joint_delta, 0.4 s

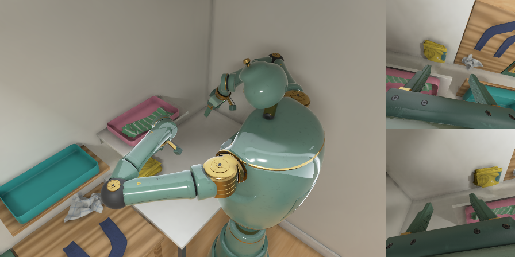R joints 95 50 -90 135 105 -107 -61, 386 -180 1209, 38 0 -93, -1 100 0, 78. L joints 86 56 -80 136 105 -111 -65, 387 208 1209, 39 0 -92, -1 100 0, 81. Torso joints 505. Base. Camera -282 731 2106, 49 -56 -67, -75 -66 1

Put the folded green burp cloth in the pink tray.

done
